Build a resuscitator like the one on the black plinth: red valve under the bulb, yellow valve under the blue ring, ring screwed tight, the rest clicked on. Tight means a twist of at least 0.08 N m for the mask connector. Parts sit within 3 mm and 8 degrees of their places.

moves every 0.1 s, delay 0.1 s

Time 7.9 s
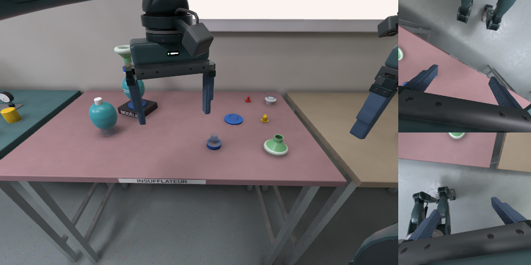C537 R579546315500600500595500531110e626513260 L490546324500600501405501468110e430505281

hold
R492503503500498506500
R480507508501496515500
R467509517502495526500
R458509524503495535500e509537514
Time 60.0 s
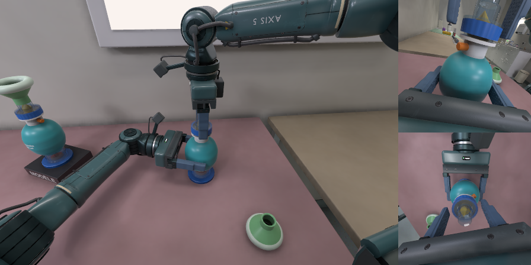C537 R503567344500600499492501600069e571504316 L506587344599507485485498401089e428580281

R500500500500470500500
R500500500500455500500
R500501500500446500500
R500500500499442500500
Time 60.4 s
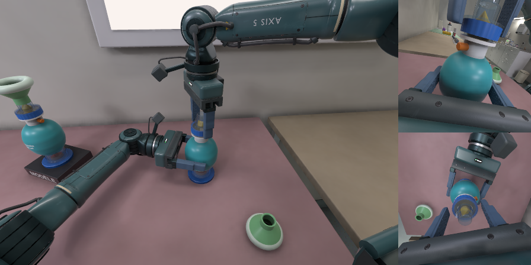C537 R503566344500600500455500589069e571506317 L506588344599507485485498401089e428580281

R500500500500441500500
R500500500500441501500e502508504
R500501500500441501500
R500500500500441500500
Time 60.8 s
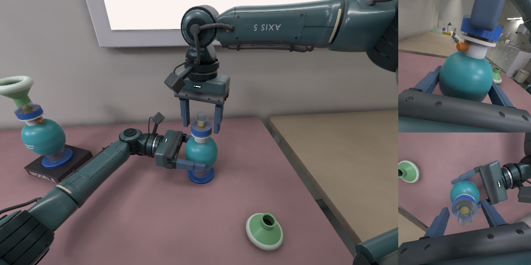C537 R503567344500600499403500526069e573511320 L506588344599507485485498401089e428580281

R500500500500441500500
R500500500500441500500
R500500500500441500500
R500500500500440500500e500507502
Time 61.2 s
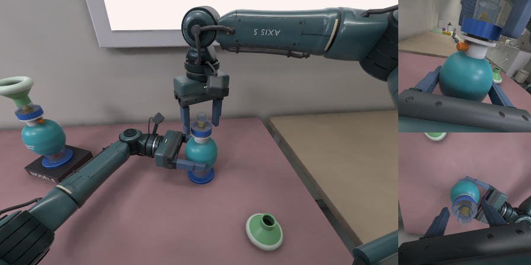C537 R503567344500600499417500445069e573515321 L506588344599507485485498401089e428580281

R500500500500441500500
R500500500500441501500
R500500500499441501500
R500500500500441500500e501506502
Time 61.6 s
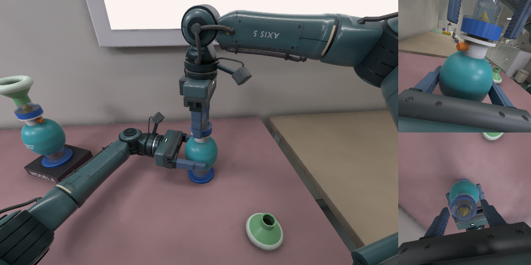C537 R503566344500600500486500401069e573518322 L506587344599507485485498401089e428580281

R499500500500441500500
R500500500500440500500
R500501500500440500500
R500500500500441501500e501505501
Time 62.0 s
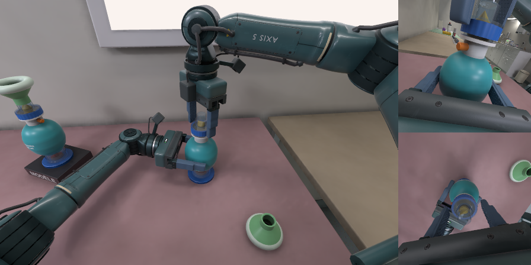C537 R503567344500600499566499425069e573522324 L506588344599507485485499401089e428580281

R500500500500441501500
R500500500500441500500
R500500500500441500500
R500500500500441500500
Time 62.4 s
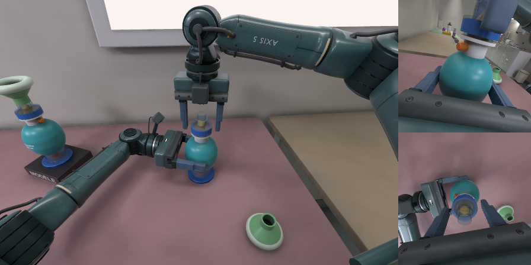C537 R503566344500600499600500500069e573524324 L506587344599507485485498401089e428580281

R500500500500442500500e500504501
R500500500500451500500
R500500500500464500479
R500500500500480500500
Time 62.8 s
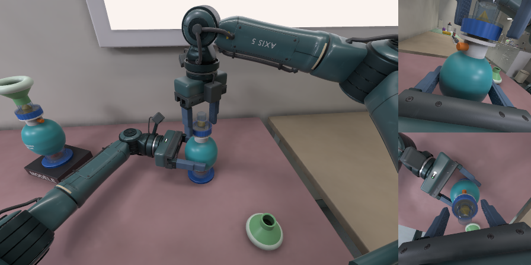C537 R503566344500600499570500571069e573526325 L506588344599507485485499401089e428580281

hold
hold
hold
hold
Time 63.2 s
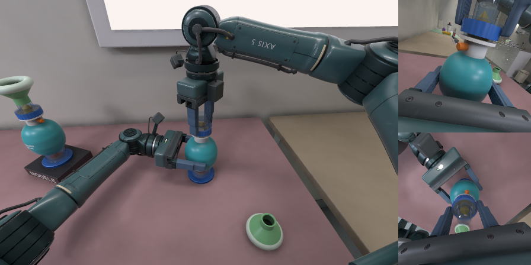C537 R503567344500600499557500582052e573527325 L506588344599507485485499401089e428580281

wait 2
R500500500500515500500
R500501500500531500500
R500501500500545500500
R500501500500553500500e502493498
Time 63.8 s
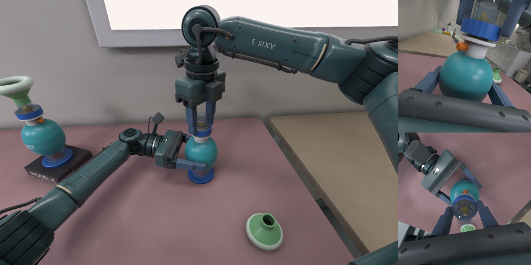C537 R503567344500600500573500569051e573527325 L506588344599507485485499401089e428580281

R500501500500558500500
R500501499500559500500
R500501500500559500500
R500501500499559499500e499492498
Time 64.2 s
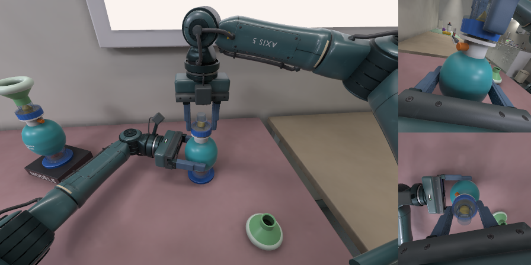C537 R503567344500600500600500496051e573525324 L506588344599507485485499401089e428580281

R500501500499560499500
R500501499500560499500
R501501499500559499500
R501501499499559499500e500491497
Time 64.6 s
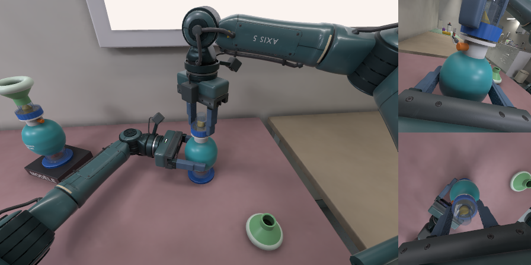C537 R503567344500600500563500422052e573522323 L506588344599507485485499401089e428580281

R500501500499559499500
R500501499499559499500
R500501499499559500500
R500501499499559500500e500492497
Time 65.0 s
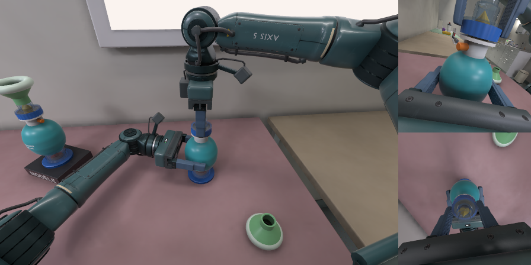C537 R503567344500600500483500401052e573518322 L506588344599507485485498401089e428580281

R500501499499559500500
R500501499499560500500
R500501499499559500500
R499501499499559500500e498489496
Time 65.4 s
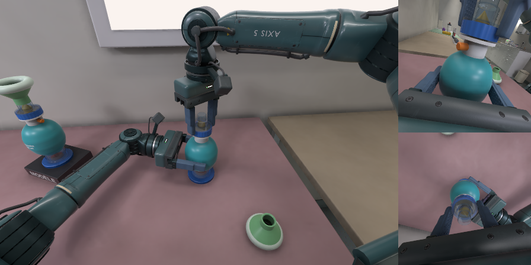C537 R503567344500600500415500448052e573515321 L506588344599507485485499401089e428580281

R499501500499559500500
R500501500500559500500
R500501500500559500500
R500501499500559500500
